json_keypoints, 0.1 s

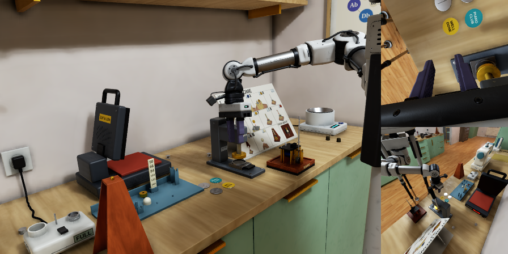R 641 205 156, -16 5 -99, 92 36 -13, 32. Camera -248 562 446, 95 -22 -24, -24 -97 -7
{"arm": {"points": [660.3, 199.6, 274.6, 616.7, 195.7, 159.9, 665.1, 214.5, 152.8]}}

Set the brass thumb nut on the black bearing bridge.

{"arm": {"points": [659.5, 230.8, 263.9, 616.6, 233.6, 148.9, 668.3, 237.9, 141.6]}}
